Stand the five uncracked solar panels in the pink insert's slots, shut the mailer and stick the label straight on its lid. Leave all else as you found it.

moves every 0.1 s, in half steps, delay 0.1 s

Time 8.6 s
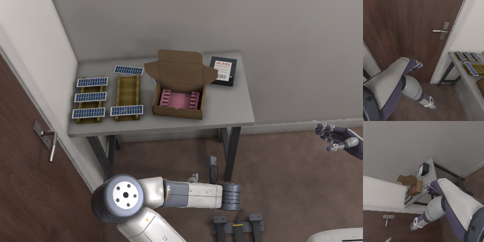C556 R612753402400497505504535594096t515488623i521606624m504606625r487607622l472604602e662797310 L488757366481573565596500528096t515512623i521394624m504394625r487393622l472396602e457681321

hold
Lm500502500
Li498500500m500519499r500511501l500502501
Li496500500m500544485r500542494l502524507
Li495500500m502556462r502564467l506554496
Lm502542456r503552448l507562468
Li498500500m502519468r502524454l504539454
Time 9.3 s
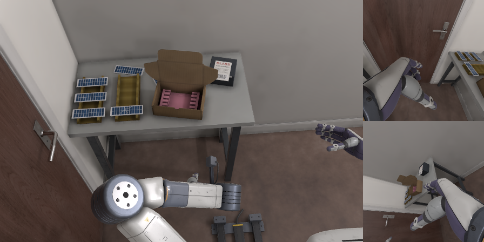C556 R612753402400497505504535594096t515488623i521606624m504606625r487607622l472604602e662797310 L488757366481573565596500528076t515512623i517395624m505447601r488448604l476436606e457681321

Lr501504475l502512462
Lm500502493l500499483
Lm500500495r500500498
Lr500500498
Ri501500500r500489501l500498501 Ll501500499
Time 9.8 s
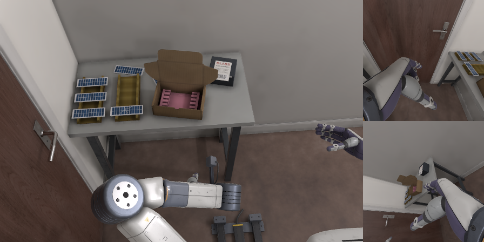C556 R612753402400497505504535594096t515488623i521606624m504606625r487607622l472604602e662797310 L488757366481573565596500528072t515512623i516395624m506457575r490460567l478461561e457681321

Ri502500500m501500500r500458494l502476507
Rm502500500r502436467l506446496
Rm502500500r503448447l507438468
Ri501500500r502475456l504461454
Rr501496478l502488462
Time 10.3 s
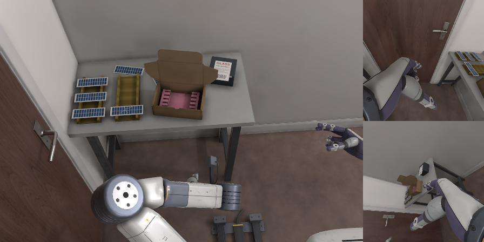C556 R612753402400497505504535594096t515488623i523606624m506606625r490540581l478542588e662797310 L488757366481573565596500528072t515512623i516395624m506456574r490460566l479461560e457681321

hold
Rr500501495l501500494
hold
Rr500500498 L497502497499498497500
Rr500500499 L494506494495496496500
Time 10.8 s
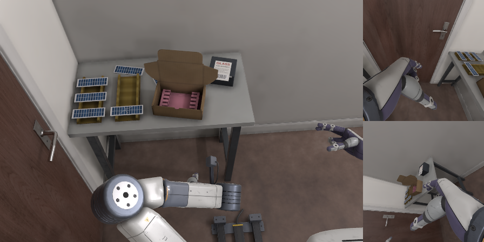C556 R612753402400497505504535594096t515488623i524605624m506606625r490540567l479539560e662797310 L488757366481574565596500528072t515512623i516395624m506456574r490460566l479461560e457681321

L491510490492492493500e493496489
L487514489489490488500e494492481
L484518484486486485500e488492474
L485522478484484479500e485494471
L486524474483482475500e482494466
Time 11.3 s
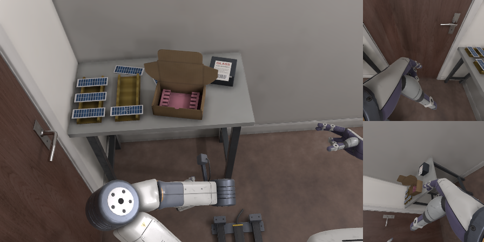C556 R612753402400497505504535594096t515488623i524605624m506606625r490540567l479539560e662797310 L485760362483581557593494537072t515512623i516395624m506456574r490460566l479461560e455680317

L489526473484478469500e478496460
L495528471484476462500e477498456
L504526472484474456500e475500451
L513522475486472449500e474504446
L523516483490468444500e471506443
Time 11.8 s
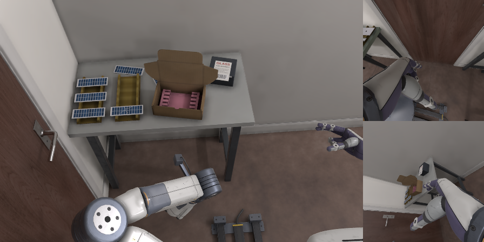C556 R612753402400497505504535594096t515488623i524605624m506606625r490540567l479539560e662797310 L485768354504591542574469559072t515512623i516395624m506456574r490460566l479461560e448680304

L534510493497466437500e471512443
L543500505501464430500e470518441
L546484520507462426500e469524438
L546468538513460422500e469530438
L542452555520456420500e470536441
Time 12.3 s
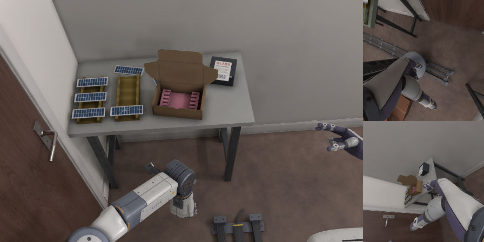C556 R612753402400497505504535594096t515488623i524605624m506606625r490540567l479539560e662797310 L497765357542574553520436574072t515512623i516395624m506456574r490460566l479461560e441684289

L528434571527452418500e471544443
L508420586531446420500e471552445
L482408598533442418500e473558450
L453404602533436420500e475564457
L422408602531432424500e477568464
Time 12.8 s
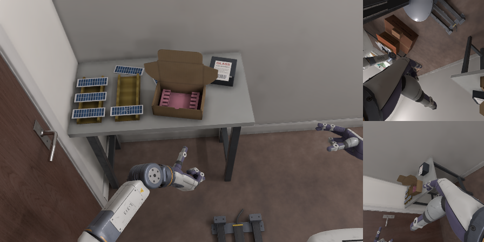C556 R612753402400497505504535594096t515488623i524605624m506606625r490540567l479539560e662797310 L498745378545526585446432549072t515512623i516395624m506456574r490460566l479461560e435694278

L394420596528428427500e480572474
L371442590521424429500e483574483
L356470578511422432500e486576493
L352504564501424437500e489576502
L359536552491428442500
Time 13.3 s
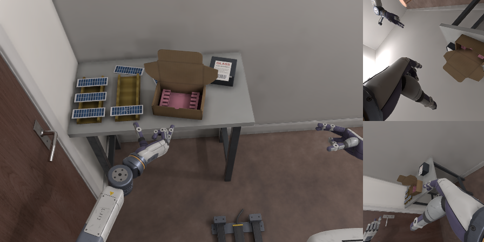C556 R612753402400497505504535594096t515488623i524605624m506606625r490540567l479539560e662797310 L465729402486498599403479486072t515512623i516395624m506456574r490460566l479461560e430711272

L375568543480432444500
L395594533471438445500
L420610523462446451500e498566535
L438610512456454457500e501552539
L452592504453460464500e504534544
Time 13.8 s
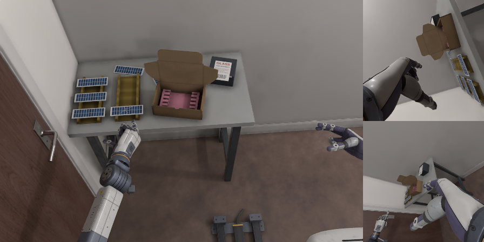C556 R612753402400497505504535594096t515488623i524605624m506606625r490540567l479539560e662797310 L434754409442542570427511433072t515512623i516395624m506456574r490460566l479461560e429730279

L455574490449466469500
L461546480450474474500
L466528469453484477500
L477512464455492478500
L491502461459500477500
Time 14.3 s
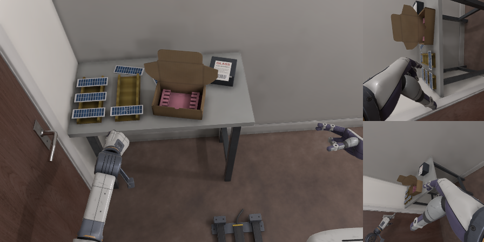C556 R612753402400497505504535594096t515488623i524605624m506606625r490540567l479539560e662797310 L425768403444575535442495418072t515512623i516395624m506456574r490460566l479461560e430734286

L505494462463508474500
L518490462467514473500
L525484464471520473500
L530480468475524474500
L532478471479526476500
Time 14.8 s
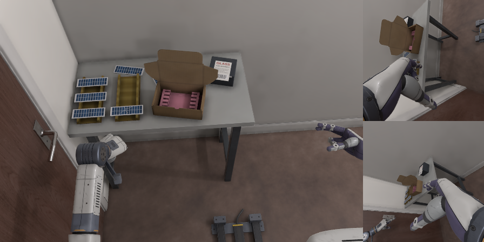C556 R612753402400497505504535594096t515488623i524605624m506606625r490540567l479539560e662797310 L430765392469594514429487431072t515512623i516395624m506456574r490460566l479461560e431735293

L533478473483526477500
L531476477486526478500e503492520
L531476479488526481500
L525478483491524484500
L524482487494522487500
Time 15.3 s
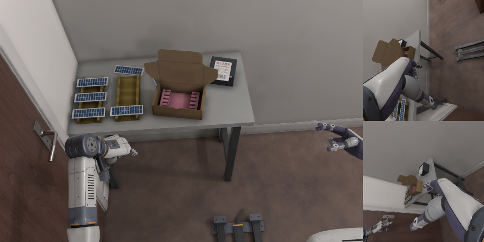C556 R612753402400497505504535594096t515488623i524605624m506606625r490540567l479539560e662797310 L438760386487599508415493449072t515512623i516395624m506456574r490460566l479461560e432734296

L517484489496516488500
L513488492497512490500
L508492494498508495500
L505496498499504497500
hold
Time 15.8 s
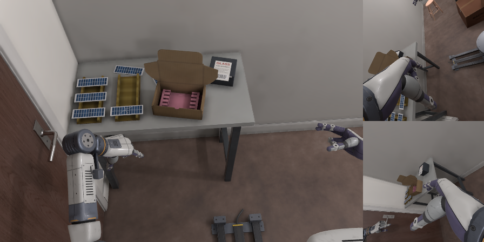C556 R612753402400497505504535594096t515488623i524605624m506606625r490540567l479539560e662797310 L442757384496600506409499460072t515512623i516395624m506456574r490460566l479461560e433735300

L500500500500500500500
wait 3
R497498501499500502500
R493494502498500506500
R487486502496498511500e498500506
R480478503494498517500e501498509
R475472506492496523500e498496512
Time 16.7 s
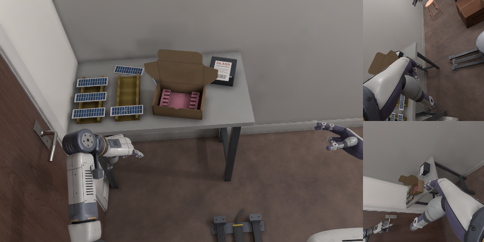C556 R610751402400493505502536593096t515488623i524605624m506606625r490540567l479539560e662797310 L442757384496600506408499460072t515512623i516395624m506456574r490460566l479461560e433735300

R466466507487496529500e495496515
R461458507484494534500e492496516
R457452508482492540500e491496520
R455448507477490547500e490494522
R452444509471486551500e489494524
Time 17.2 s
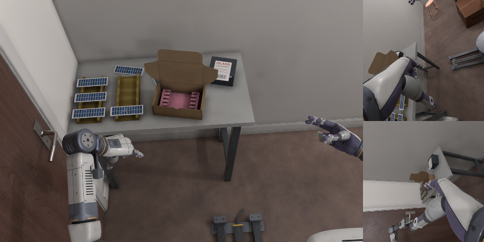C556 R602741404406467503486545588096t515488623i524605624m506606625r490540567l479539560e660796314 L442757384496600506409499460072t515512623i516395624m506456574r490460566l479461560e433735300

R451442508466484554500e488492528
R450442510461480556500e487490529
R447444511455476561500e487488531
R449446512450474563500e486486533
R447450513443470565500e485486535
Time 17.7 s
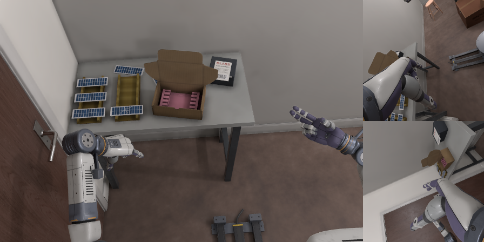C556 R589723407436424509444554563096t515488623i524605624m506606625r490540567l479539560e657793323 L442757384496600506409499460072t515512623i516395624m506456574r490460566l479461560e433735300

R445458517437466563500e485484537
R442468520433462563500e482480538
R439480523429460564500e482478538
R434492523422458564500e482478538
R430506524419456560500e484476539
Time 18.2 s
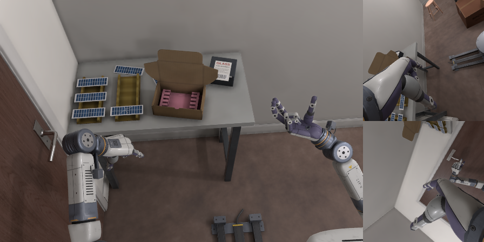C556 R577714412473413541408536516096t515488623i524605624m506606625r490540567l479539560e653789331 L442757384496600506409499460072t515512623i516395624m506456574r490460566l479461560e433735300

R428516523415456559500e484474539
R433520516419456556500e486474533
R435518504421456555500e487474531
R435522498419456554500e487472531
R432524493420456552500e487472531
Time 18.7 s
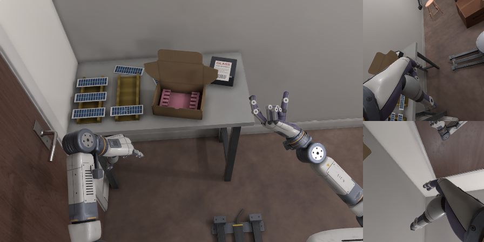C556 R560718419486451586407477472096t515488623i524605624m506606625r490540567l479539560e648783340 L442757384496600506409499460072t515512623i516395624m506456574r490460566l479461560e433735300

R430524488419458554500e484470533
R423506477417458555500e478458539
R415480464412458558500e470444549
R409466446410458557500e463430557
R406472435408462550500e463422557
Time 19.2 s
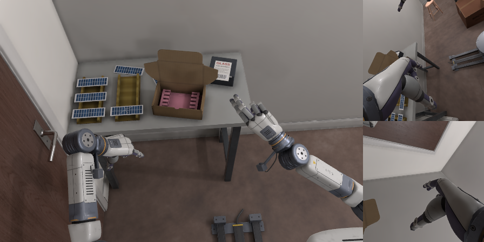C556 R539723415460508591444419483096t515488623i524605624m506606625r490540567l479539560e643774350 L442757384496600506409499460072t515512623i516395624m506456574r490460566l479461560e433735300

R409484427407466541500e463416551
R417498424408472533500e463414544
R431512420411480524500e466416537
R443526420416490515500e468416531
R455534423421498506500e465412526
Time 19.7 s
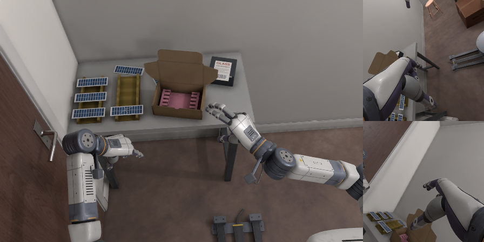C556 R516722395430549551473415545096t515488623i524605624m506606625r490540567l479539560e633753362 L442757384496600506409499460072t515512623i516395624m506456574r490460566l479461560e433735300

R468544427427504502500e467414520
R483548435434512496500e471422515 Le499494496
R495552441441518492500e473424510
R505550449449522488500e476428507
R517550457458526487500e476434502
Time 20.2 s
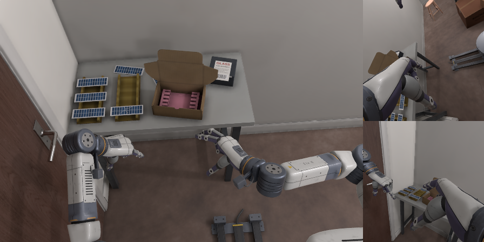C556 R509736374431571516481461590096t515488623i524605624m506606625r490540567l479539560e624730367 L442757384496600506409499460072t515512623i516395624m506456574r490460566l479461560e433734300

R523544464465528485500e477438498
R529540472471528486500e480444497
R531536477478528486500e482450496
R531528484483526488500e485454495
R531526485487524489500e485466495
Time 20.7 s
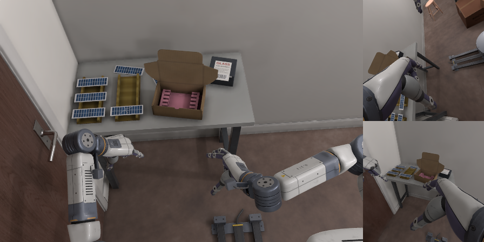C556 R517747366443582511503488599096t515488623i524605624m506606625r490540567l479539560e619716366 L442757384496600506409499460072t515512623i516395624m506456574r490460566l479461560e433734300

R525518490491520490500e487472495
R522512493494516492500e491472495
R517510495496512492500e492484497
R511506498e497488497
R504502499499502497500e500496500
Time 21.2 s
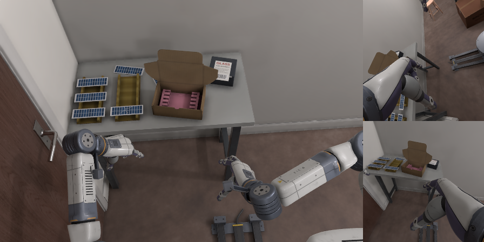C556 R522751364451586514517494598096t515488623i524605624m506606625r490540567l479539560e617711366 L442757384496600506409499460072t515512623i516395624m506456574r490460566l479461560e433734300

hold
hold
hold
B501500500
B506500500
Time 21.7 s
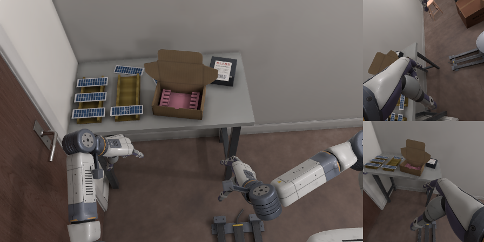C556 R523751364452587514518494598096t515488623i524605624m506606625r490540567l479539560e617711365 L442757384496600506409499460072t515512623i516395624m506456574r490460566l479461560e433734300

B516500500
B526500500
L499504508 B536500500
B545500500
B553500500
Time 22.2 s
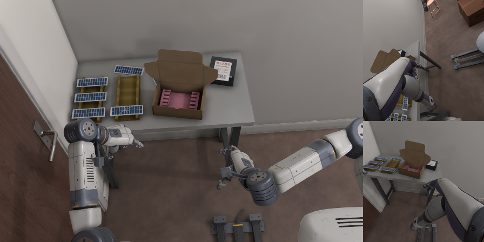C556 R522751378452587514518494598096t515488623i524605624m506606625r490540567l479539560e616711380 L441757398496600506409499460072t515512623i516395624m506456574r490460566l479461560e432734315

B558500500
B562500500
B567500500
B570500500
B571500500
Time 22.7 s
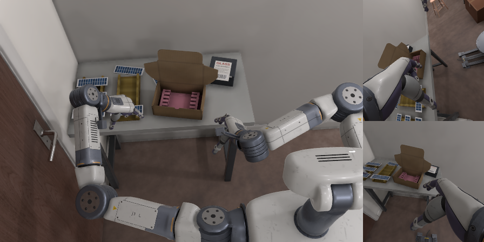C556 R520751408452587514518494598096t515488623i524605624m506606625r490540567l479539560e615711407 L440757428496600506409499460072t515512623i516395624m506456574r490460566l479461560e430734341

B569499499
B567499499
B563500500
B559501500
B553500500
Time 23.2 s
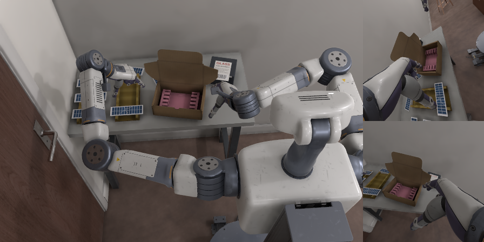C556 R519751444452587514518494598096t515488623i524605624m506606625r490540567l479539560e613711443 L438757465496600506408499460072t515512623i516395624m506456574r490460566l479461560e429734377

B544499500
B536500500
B526501500
B516500500
hold
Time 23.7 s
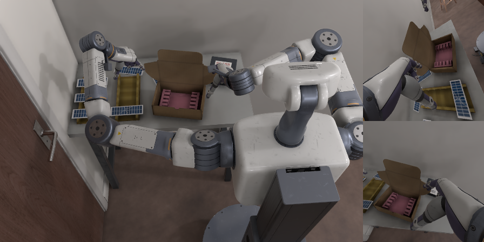C556 R517751465452587514518494598096t515488623i524605624m506606625r490540567l479539560e612711466 L437757486496600506408499460072t515512623i516395624m506456574r490460566l479461560e427734401

hold
hold
hold
hold
hold
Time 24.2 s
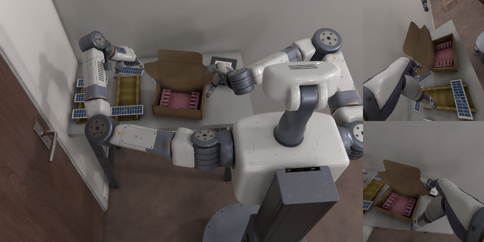C556 R518751464452587514518494598096t515488623i524605624m506606625r490540567l479539560e612711466 L437757485496600506408499460072t515512623i516395624m506456574r490460566l479461560e427734401

hold
hold
hold
hold
hold
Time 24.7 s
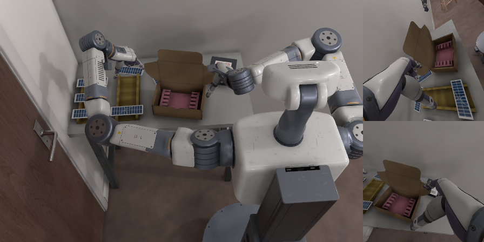C556 R518751465452587514518494598096t515488623i524605624m506606625r490540567l479539560e612711466 L437757485496600506408499460072t515512623i516395624m506456574r490460566l479461560e427734401

R500504500 L500504500
R500516500e500516500 L500516500e500516500
R500532500e500534500 L500532500e500534500
R500548500e500548500 L500548500e500546500
R499556502e499552502 L499556502e499548497
